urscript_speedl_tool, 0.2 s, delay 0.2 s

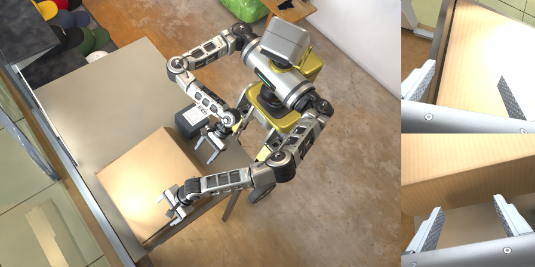R 79 1261 585, -43 84 -33, -61 0 79, 70. L -63 1264 348, -47 88 -13, -60 -21 77, 88. Base. Camera 1403, 5 88 47, 100 -5 0

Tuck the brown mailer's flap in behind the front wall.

speedl(in_tool([0.000, 0.000, 0.000, 0.00, 0.00, 0.00]), a=5) # right
rq_move(94) # right
speedl(in_tool([0.007, 0.016, 0.034, -0.10, 0.04, -0.02]), a=5) # left
rq_move(19) # left
set_base([0.000, 0.000, 0.00])
